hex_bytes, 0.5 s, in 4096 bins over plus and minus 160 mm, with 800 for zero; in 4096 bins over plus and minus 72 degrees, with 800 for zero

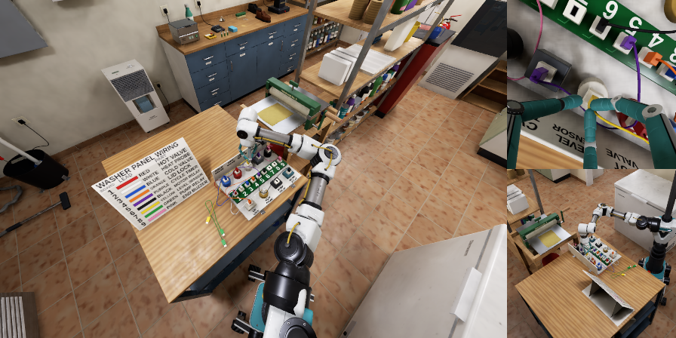R -29 805 607, -2 100 -1, -75 -2 -66, 9, tips 0 -20 200, 6 2 199, -6 2 199. Base. Head -71 56. Camera 902, 0 83 56, 100 0 0

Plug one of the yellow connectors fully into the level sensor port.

85D9555617D580489AB6C80078C80091B8CA8047298D07F4800800800800800
